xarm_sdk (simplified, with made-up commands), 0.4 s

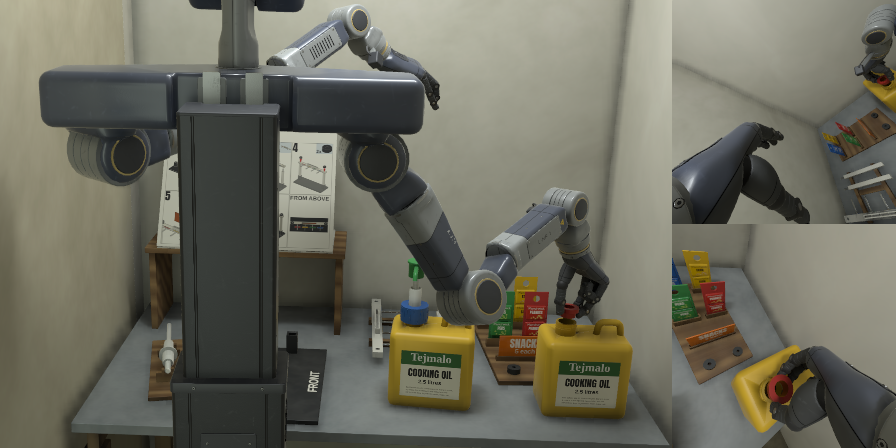R 330 -637 218, -6 23 -97, 45 -86 -23, 30, tips 15 25 124, 24 70 125, 6 68 125, -10 41 59, -21 41 53. L 560 -320 582, 36 -10 -93, -14 98 -16, 96, tips 15 12 123, 21 -106 124, 4 -106 125, -13 -107 122, -28 -104 102. Base. Camera -1290 -114 859, 96 -3 -28, -2 -100 2
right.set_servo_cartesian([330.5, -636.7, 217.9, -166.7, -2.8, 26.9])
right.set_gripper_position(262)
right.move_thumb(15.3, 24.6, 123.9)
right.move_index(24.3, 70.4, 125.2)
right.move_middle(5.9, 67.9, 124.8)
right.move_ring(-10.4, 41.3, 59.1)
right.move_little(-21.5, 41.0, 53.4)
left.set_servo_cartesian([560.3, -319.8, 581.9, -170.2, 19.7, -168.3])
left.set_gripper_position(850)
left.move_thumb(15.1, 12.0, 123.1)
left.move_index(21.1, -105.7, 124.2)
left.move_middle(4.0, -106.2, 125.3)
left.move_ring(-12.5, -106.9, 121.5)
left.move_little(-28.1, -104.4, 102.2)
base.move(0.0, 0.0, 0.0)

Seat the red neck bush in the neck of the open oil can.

right.set_servo_cartesian([330.5, -635.4, 226.9, -164.9, -2.2, 26.8])
right.set_gripper_position(128)
right.move_thumb(16.3, 29.5, 123.9)
right.move_index(23.6, 66.5, 124.4)
right.move_middle(5.9, 67.6, 124.7)
right.move_ring(-10.4, 41.3, 60.1)
right.move_little(-21.1, 40.2, 54.0)
left.set_servo_cartesian([560.3, -318.7, 582.1, -170.2, 19.7, -168.2])
